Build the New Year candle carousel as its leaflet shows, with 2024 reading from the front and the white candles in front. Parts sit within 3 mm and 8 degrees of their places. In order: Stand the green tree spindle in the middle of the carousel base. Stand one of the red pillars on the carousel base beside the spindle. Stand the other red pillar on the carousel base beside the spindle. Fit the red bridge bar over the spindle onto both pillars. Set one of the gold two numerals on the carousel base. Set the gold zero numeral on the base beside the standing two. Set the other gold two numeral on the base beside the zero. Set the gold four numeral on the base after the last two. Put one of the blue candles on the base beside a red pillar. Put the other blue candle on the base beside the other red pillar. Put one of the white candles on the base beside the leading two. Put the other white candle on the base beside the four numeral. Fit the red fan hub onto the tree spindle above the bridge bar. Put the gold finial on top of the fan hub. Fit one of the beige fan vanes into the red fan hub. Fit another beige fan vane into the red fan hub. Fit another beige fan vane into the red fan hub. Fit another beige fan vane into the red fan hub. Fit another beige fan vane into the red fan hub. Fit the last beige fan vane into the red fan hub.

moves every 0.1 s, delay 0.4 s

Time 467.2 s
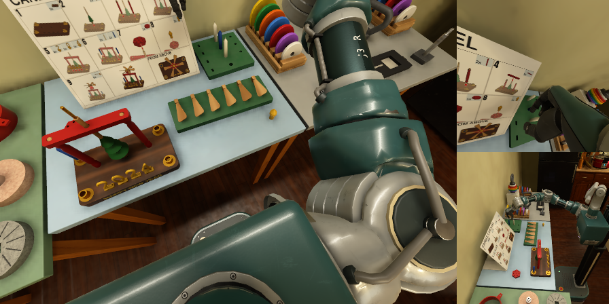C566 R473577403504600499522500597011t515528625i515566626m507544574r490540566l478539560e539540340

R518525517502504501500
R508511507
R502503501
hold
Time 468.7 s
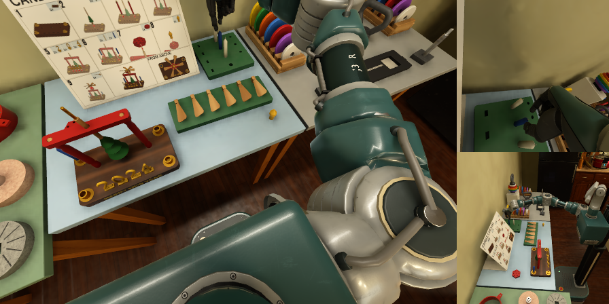C566 R493600424500600500535500594011t515528625i515566626m507544574r490540566l478539560e543550340

R501501498500501501500
R502504497
R502514497
R501521498t500504500i500496500
R500521498t500504499i500496499
R500515498t500504499i500496499m500500498r500500499l501500498
R499508498t500501500m499500500r499500500l501500500
Rt500501500i500498500m500500499r500500499l500500499
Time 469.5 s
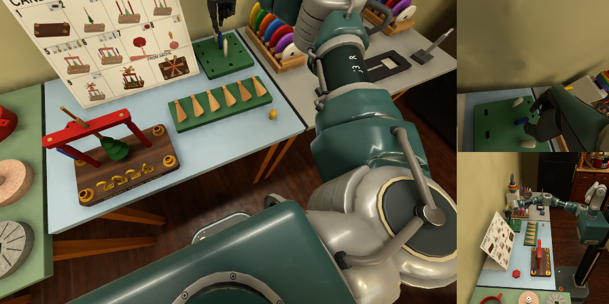C566 R494605423499600500536500593010t515529625i515565626m507544574r490540566l478539560e544553340

Rt500501500m500500498r500501499l500500499
Rt500501500i500500501m500500501r500500501l500500501
Rt500504500i501497500
Ri501496500
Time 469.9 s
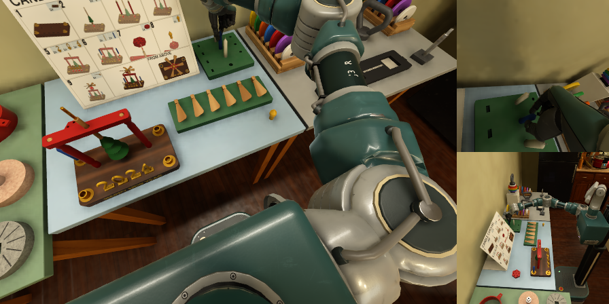C566 R494609423499600500536500593005t515532624i516561625m506543573r490540565l479539559e544555340

Rt500502500i500496500
Ri500497499m500500499r500500499l500500499
Rt500502499m500500498r500501498l500500498
Rm500500497
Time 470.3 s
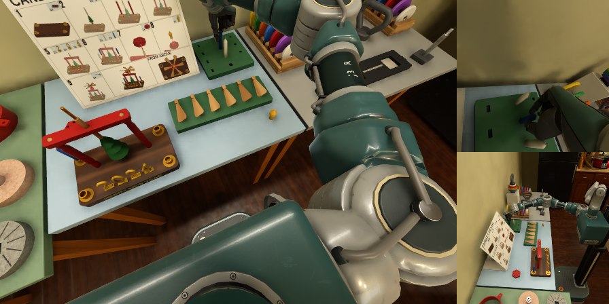C566 R494609423500600500536500593002t515534624i516560626m506543574r490540566l479539560e544555340

Rr500501498l501501498
hold
hold
R500491499
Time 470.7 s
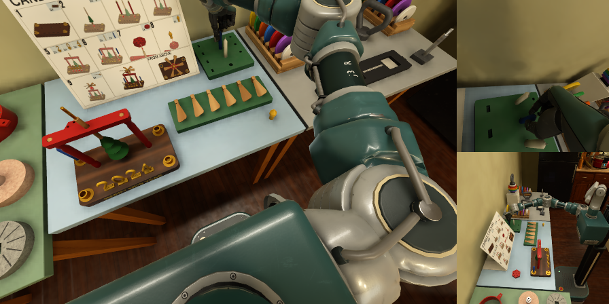C566 R494609423500600500536500593003t515533624i516559625m506544572r490541564l478539558e544555340

R500481498500499500500
R497470493500497500500
R493465484500495500500e508481499
R486472470500490500500e516486498
R480484457500484500500e522494497
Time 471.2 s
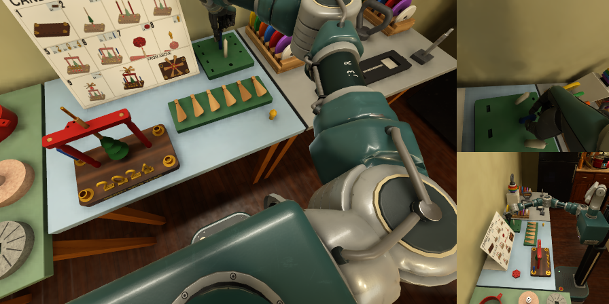C566 R494607423500600500536500593003t515533624i516559625m506544571r490541563l479540557e545554340

R476495448499480500500e523498496
R473499444499479500500e519499496
R472499442499478500500e514500497
R472499441500478500500e512500497
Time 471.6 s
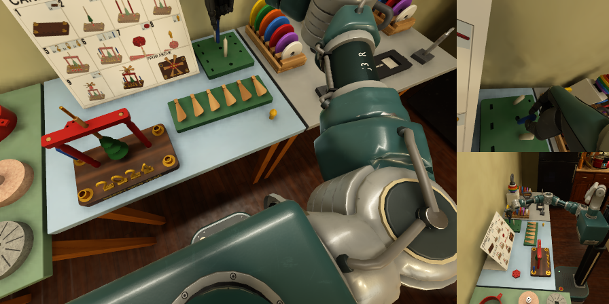C566 R489596413499600500522500597003t515533624i516559625m506544571r490541563l479540557e552549339

R472499441500478500500e508500498
R472500442499478500500e504500499
R472499442499478500500
R472500442499478500500
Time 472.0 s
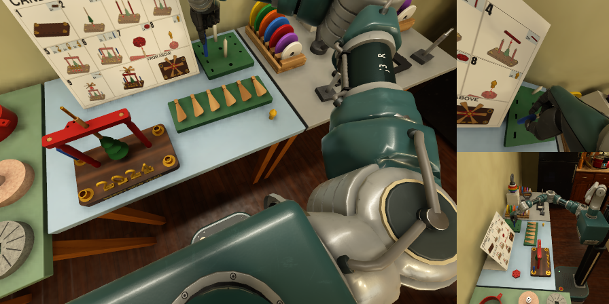C566 R479595393500600500496500600003t515533624i516559625m506544571r490541563l479540557e559548338

R472499442499478500500
R472499442499478500500e490500503
R472499442499478501500e487499503
R472500443499478500500e483498504
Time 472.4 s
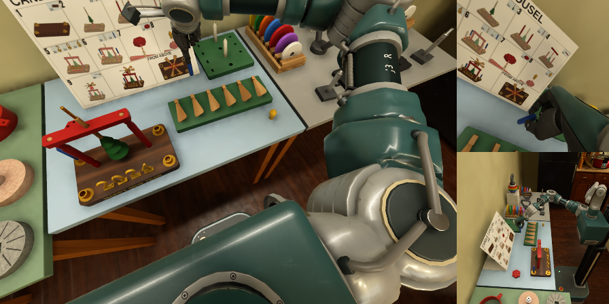C566 R468595369500600500465500594003t515533624i516559625m506544571r490541563l479540557e559548338

R474501445500479500500e478499503
R475501449500481500500
R482508461499485500500
R488510475499490501500
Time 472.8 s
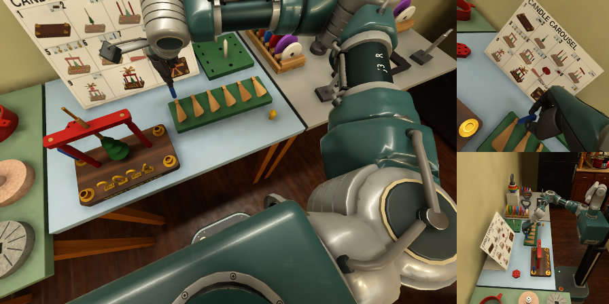C566 R455596343501600499435501576003t515533624i516559625m506544571r490541563l479540557e552548339

R495509487
R498503495500499500500
hold
hold
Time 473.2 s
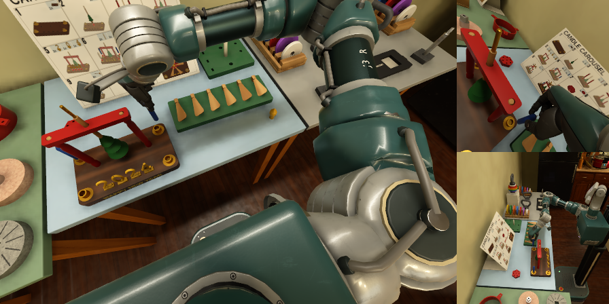C566 R447596328501600499421501561003t515533624i516559625m506544571r490541563l479540557e545548341

hold
hold
hold
R500500499
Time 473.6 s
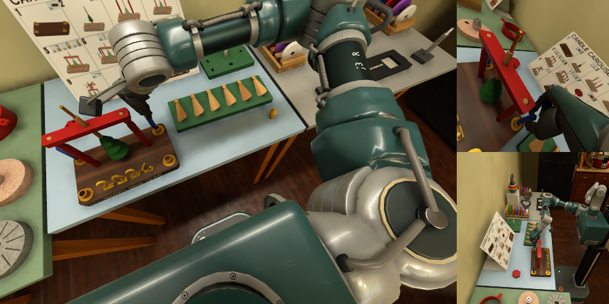C566 R446598326501600499419501559003t515533624i516559625m506544571r490541563l479540557e544549341

hold
hold
R499500499
hold
hold
R500500499
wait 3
R499502499
R499505500500500499500
R500506500
R500505500501500499500
R500504499
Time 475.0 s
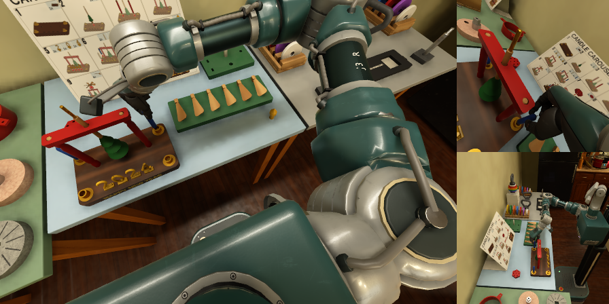C566 R446599326501600499419501559003t515533624i516559625m506544571r490541563l479540557e544549341

R499504498
R499503498
hold
hold
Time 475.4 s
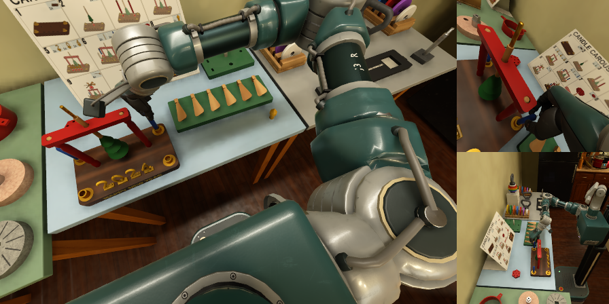C566 R447601327502600500419502559003t515533624i516559625m506544571r490541563l479540557e544550341

R500500499
hold
hold
hold
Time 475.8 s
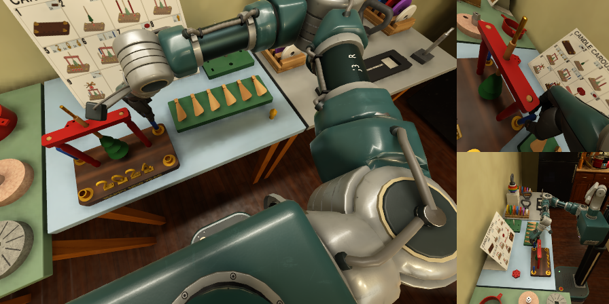C566 R446602327502600500419502559003t515533624i516559625m506544571r490541563l479540557e543550341

R499502499
R499505499
R500506498
R500505498
hold
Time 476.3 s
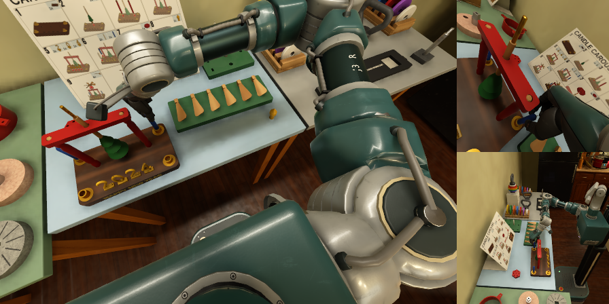C566 R447602327502600500419502559003t515533624i516559625m506544571r490541563l479540557e544551341

R499501499
hold
hold
Rt501502500i500499500m500500499r500500499
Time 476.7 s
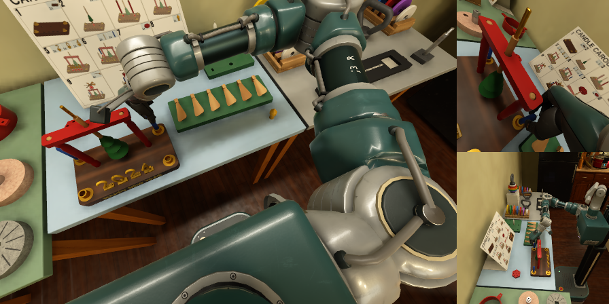C566 R447604327502600500419502559003t515533624i516559625m506544571r490541563l479540557e543552341

Rt500501500r500500499
Rt500499500i500501500m500500501r500500501
Rt500498500i500501500m500500501r500500501
Rt500498500i500502500
Rt500497500i500503500
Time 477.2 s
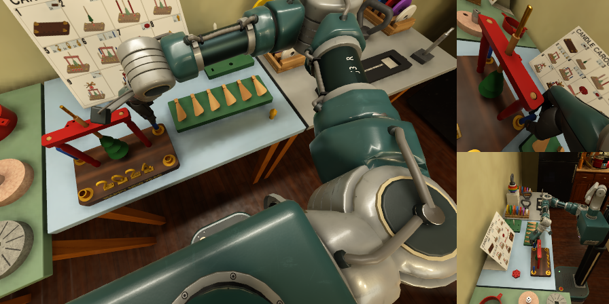C566 R446604327502600500419502559004t515532624i516560626m506544572r490541563l479540557e543552341

Rt500498500i499504500l500500501
Rm500500501r500499501
Rm500500502r500500502l500500502
Rr500500502
Rr500500501l500499501
Rl500499501
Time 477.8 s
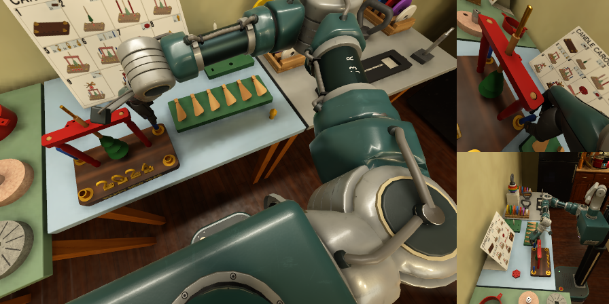C566 R447604327502600500419502559009t515530624i515564626m506544573r490541565l479540558e543552341

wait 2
R500491499
R500482500t500498500i500502500
R504477505500501500500
R509479514500502500500
R518486529500505500500
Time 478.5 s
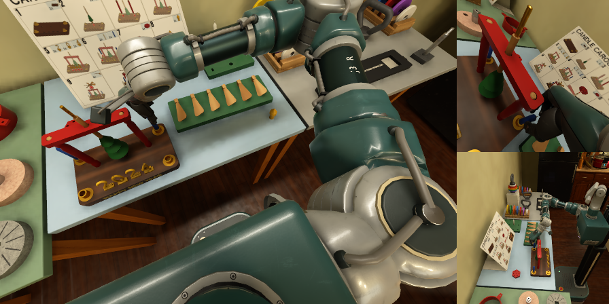C566 R447603327502600500419502559009t515530624i515564626m506544574r490541566l479539560e544552341

R525494542500508500500
R530499550500509500500e536500493
R532500553500509500500
R533500554500510500500
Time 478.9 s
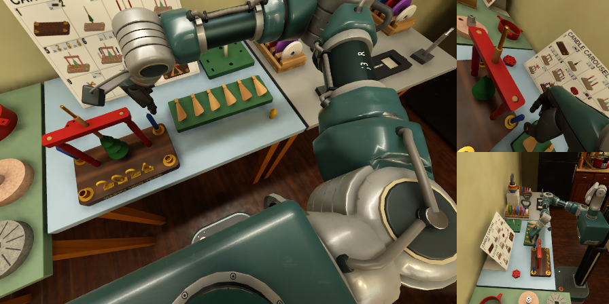C566 R452595336502600500422502563012t515528624i515566626m506544574r490541566l479539560e549548340

R533500555501510500500
R532500555501510501500
R532500554501509501500e518502493
R533499554501509500500e515500494
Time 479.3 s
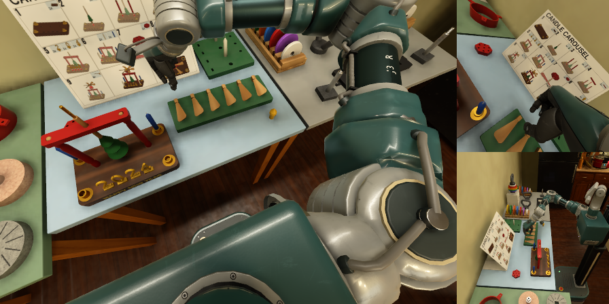C566 R466595358501600499432502573012t515528624i515566626m506544574r490541566l479539560e563549337

R533498554501510500500e509499496
R532499554501510500500
R532500554501510500500
R532500553501509500500
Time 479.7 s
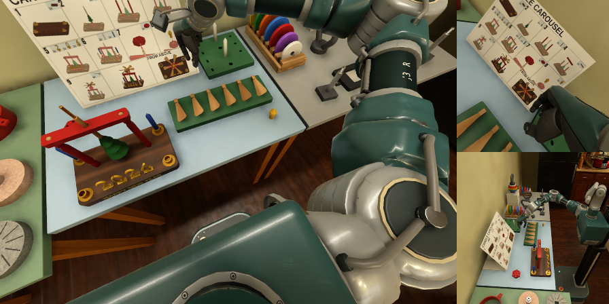C566 R478595378501600499440501580012t515528624i515566626m506544574r490541566l479539560e571550334

R530502549501509500500
R522507536501507500500
R513511522501504500500
R506509510501502500500
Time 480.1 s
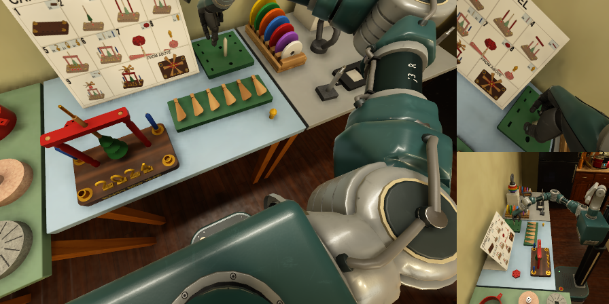C566 R493595404500600500454501589012t515528624i515566626m506544574r490541566l479539560e572550333

hold
hold
hold
hold
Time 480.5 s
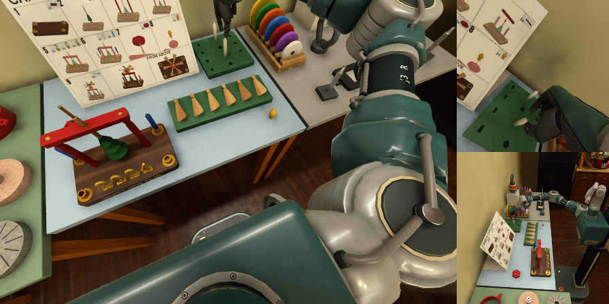C566 R499598412500600500459500591012t515528624i515566626m506544574r490541566l479539560e570552334

hold
hold
hold
hold
hold
R499499498
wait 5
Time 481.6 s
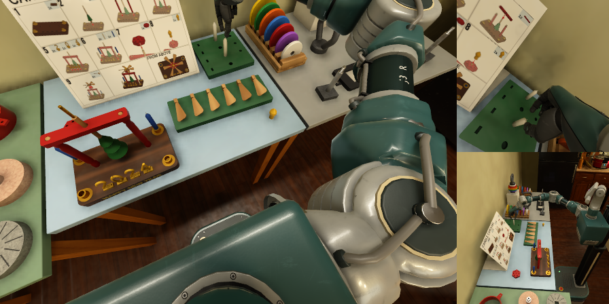C566 R499598412500600500459500591012t515528624i515566626m506544574r490541566l479539560e570552334

hold
R500503498e500496500
R501509497e501498500
R501517497e500505500
R501523498t500503500i500497500
R500519499i500497499
R499514498t500504499i500496499m500500499r500500499l500500498
R499506498t500501500i500499500m500500501r500500501l501500500
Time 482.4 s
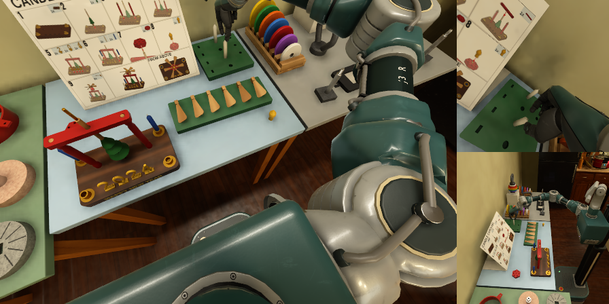C566 R499604412500600500459500591012t515528624i515566626m506544574r490541566l479539560e571554334

Rt500502500i500498500m500500499r500500499l500500499
Rt500501500m500500498
Rt500501500i500499500m500500501r500500501l500500501
Rt500504500i500497500r500500501
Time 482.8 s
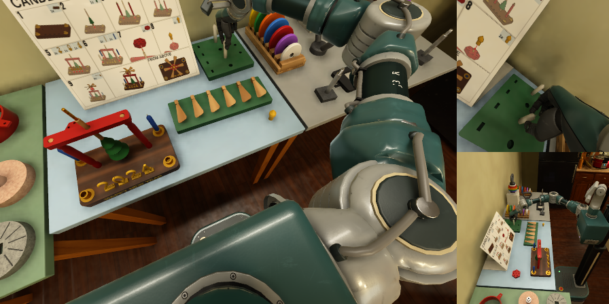C566 R499610412500600500459500591006t515532624i515562625m506544573r490540565l479539559e571557334

hold
Rt500504500i501496500
Rt500502499i500498499m500500499r500500499l500500499
Rm500500497r500500498l500501498
hold
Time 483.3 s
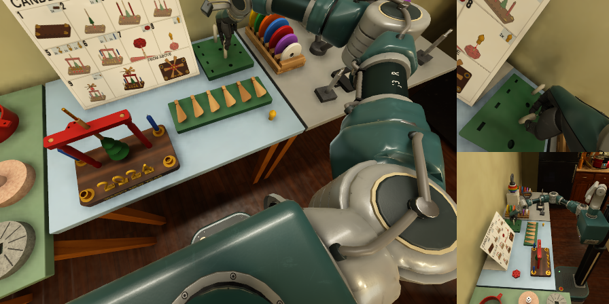C566 R499610412500600500459500591003t515534624i516560625m506544575r490540566l479539560e571557334

Rm500500497r500500498l500500498
hold
hold
R499491499
R499480498
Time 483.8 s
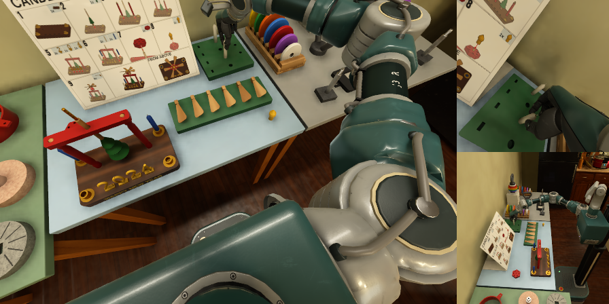C566 R499610412500600500459500591003t515534624i516560625m507544571r490540563l478539557e571557334

R499465491500499500500
R498454482500497500500
R495446465500493500500e516480492
R493444450500490499500e519480490
R490445440499487499500e519482489
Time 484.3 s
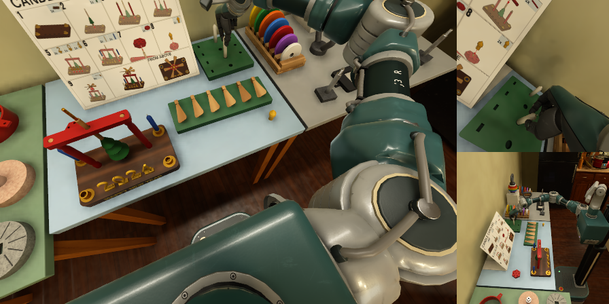C566 R499603411500600500458500591003t515534624i516560625m507544571r490540563l478539557e571554333

R487448437499486500500e515482490
R484457437499486500500
R483468437499486499500
R481482439499486499500
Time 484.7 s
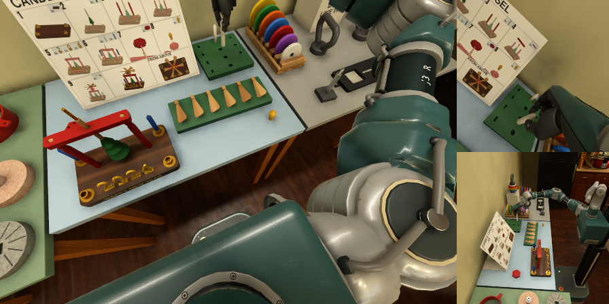C566 R496579390500600500445500583003t515534624i516560625m507544571r490540563l478539557e579547330

R479493440499486500500
R476499442499486500500
R474500443499486500500e492495504
R472500444499486500500e487492506
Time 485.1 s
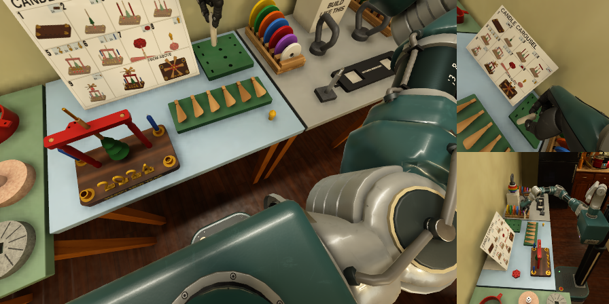C566 R489567365501600501430500571003t515534624i516560625m507544571r490540563l478539557e582542328

R471500446499486500500
R468500448500486500500
R466500450500486500500
R464500451500486500500
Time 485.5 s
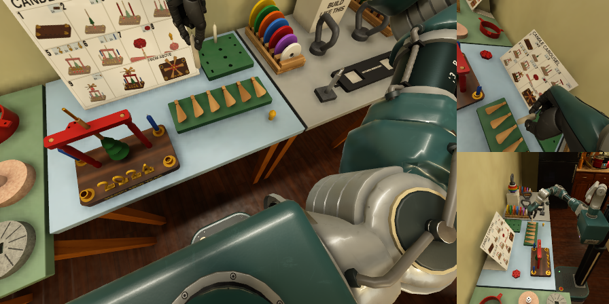C566 R478567342501600500417500556003t515534624i516560625m507544571r490540563l478539557e578539329

R463499452499486500500e460488511
R461499454499486500500
R459500455500486500500
R456501456500486500500
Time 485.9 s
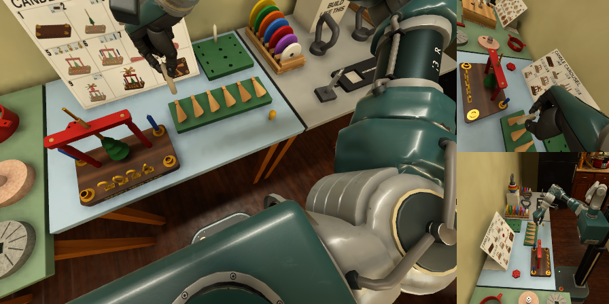C566 R465567325501600501409500540003t515534624i516560625m507544571r490540563l478539557e565536334

R454502458500487500500
R452512460499487501500
R451524461499486501500e443508497
R449539462500486500500
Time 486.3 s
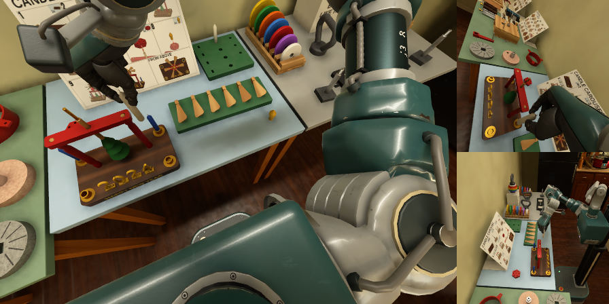C566 R446568304502600501402501519003t515534624i516560625m507544571r490540563l478539557e544532338

R448548464500486501500
R448553466500487501500
R452551471500489501500
R465540479500492501500
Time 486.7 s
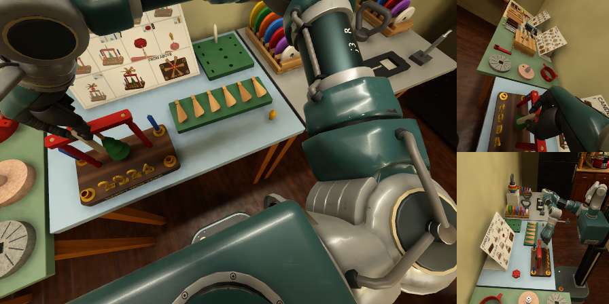C566 R426579289502600501400502499003t515534624i516560625m507544571r490540563l478539557e520534337

R479527488500495501500
R492513496
hold
hold
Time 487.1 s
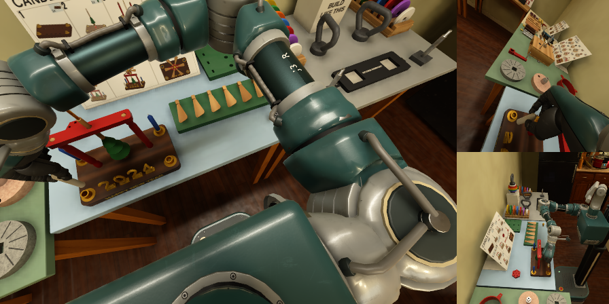C566 R409598279502600501401502485003t515534624i516560625m507544571r490540563l478539557e500547331

hold
hold
hold
R500500499
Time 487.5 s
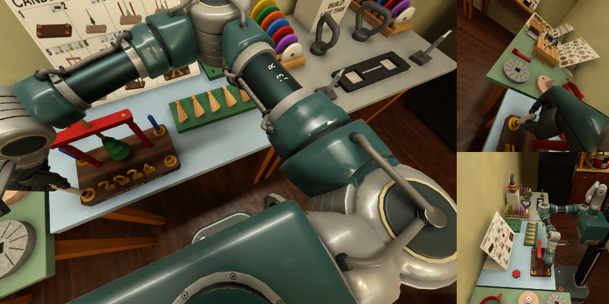C566 R407600278501600501401501484003t515534624i516560625m507544571r490540563l478539557e497549331

hold
R501501499
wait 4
Rt501503500r500500499
hold
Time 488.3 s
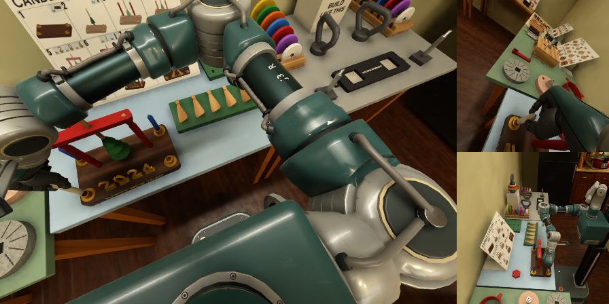C566 R408600279501600501401501484003t515534624i516560625m507544571r490540563l478539557e498549331

hold
hold
hold
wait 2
R500502499500500499500e500497500
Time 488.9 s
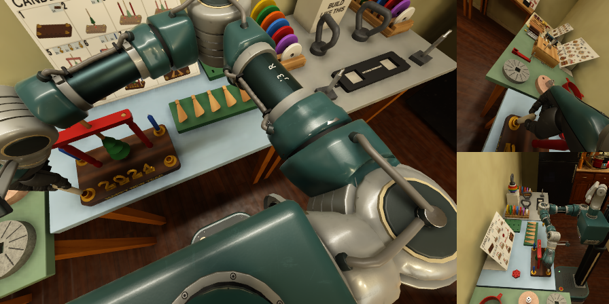C566 R408600279501600501401501484003t516534625i516560625m507544571r490540562l478539557e498549331

R500505498500500498500
R500506498
R501505498501500499500
R501504499
R500505499
hold
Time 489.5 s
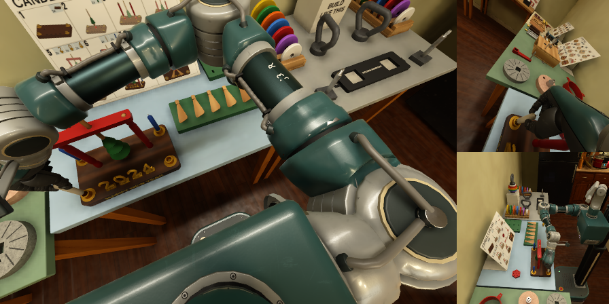C566 R408602278503600501401503484003t516534625i516560625m507544571r490540562l478539557e497549330

hold
hold
hold
hold
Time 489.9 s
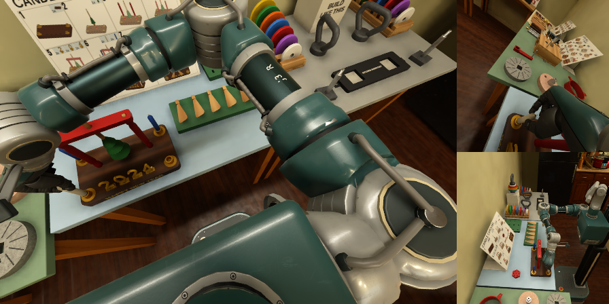C566 R408604278503600502401503484003t516534625i516560625m507544571r490540562l478539557e497550330

R501502499
R501505499
R500506499
R500505499e500511501
R500503499e501510501
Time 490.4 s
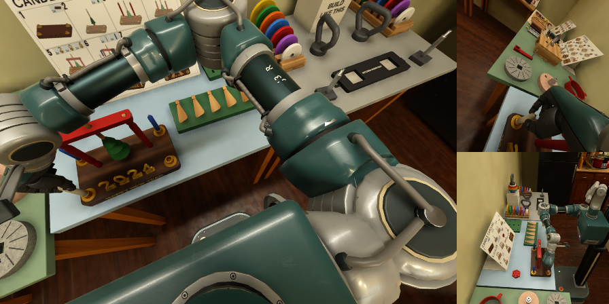C566 R408604278503600502401503484003t516534625i516560625m507544571r490540562l478539557e497550330

Re502506501
R500500499
hold
Rt500502499i500498500
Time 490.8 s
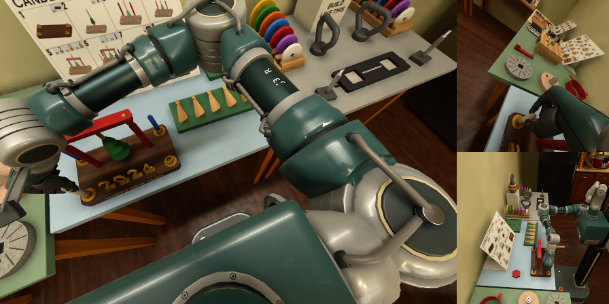C566 R408606278503600502401503484003t516534625i516560625m507544571r490540562l478539557e497553330

Rt500501500i500499500
Rt500499500i500501500
Rt500498500
Rt500498500i500502500
Rt500497500i499503500
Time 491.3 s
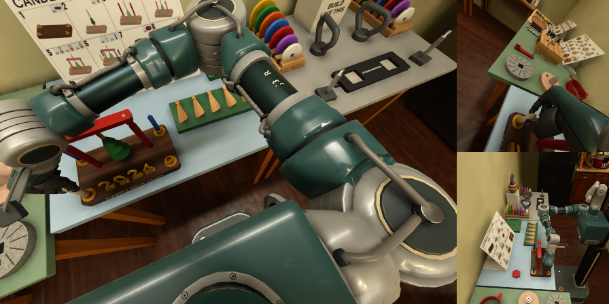C566 R408606278503600502401503484003t515534625i516560625m507544571r490540562l478539557e497553330

Rt500497500i500503500m500500501r500500501l500500501
Rm500500502r500500502l500500502
Ri500501500
Rm500500502r500500502
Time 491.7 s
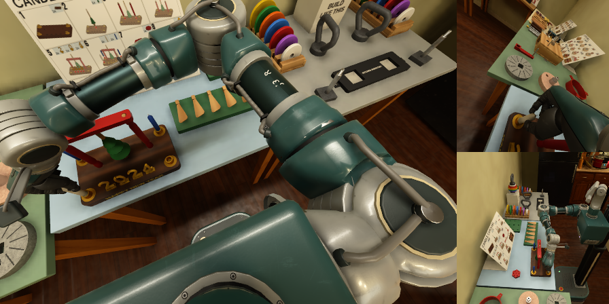C566 R408606278503600502401503484007t515531625i515563625m507544571r490540562l478539557e497553330

Rl501500501
Rr500500502
hold
R500498499m500500501
R500491499
R501481500t500498500i500502500
R502466502500501500500
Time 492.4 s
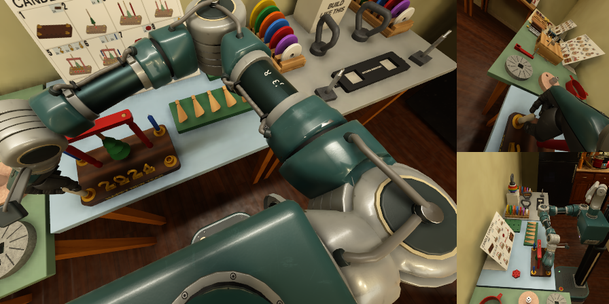C566 R408606278503600502401503484009t515530625i515564625m507544573r491540566l479539559e497553330

R504453507500503500500
R511446521499507500500
R519445536498511500500e530470510
R525445549498516500500
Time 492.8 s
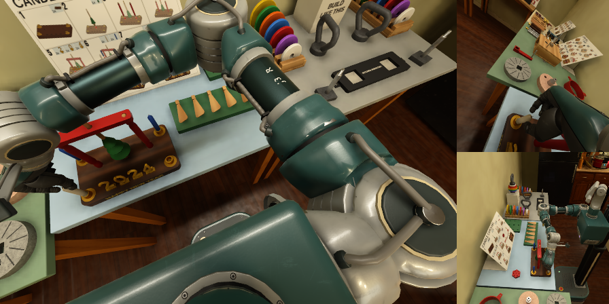C566 R408596279503600501401503485012t515528625i515566625m507544574r491540566l479539559e497550330

R528445554498518500500
R530445557498519500500
R530446557498519500500
R529454557498520500500
